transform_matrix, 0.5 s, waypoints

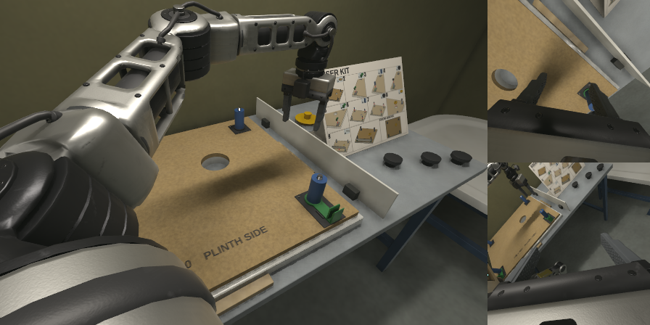R 296 -259 1137, 52 62 -58, 63 -74 -22, 110. L 553 376 957, 0 0 -100, 25 -97 0, 76. Base. Head 50 38. Camera 96 66 1233, 51 60 -62, 77 -64 0
right matrix: 0.570 0.634 0.523 0.296 0.253 -0.741 0.622 -0.259 0.782 -0.222 -0.582 1.137; gripper: 0.110
left matrix: 0.969 0.246 0.000 0.553 0.246 -0.969 0.001 0.376 0.001 -0.001 -1.000 0.957; gripper: 0.076
base: 0.000 0.000 0.000
head: 0.872 0.664

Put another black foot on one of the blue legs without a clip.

right matrix: 0.570 0.634 0.522 0.296 0.253 -0.741 0.622 -0.259 0.781 -0.222 -0.583 1.137
left matrix: 0.967 0.256 0.003 0.553 0.256 -0.967 0.003 0.376 0.003 -0.002 -1.000 0.957
base: 0.000 0.000 -0.197
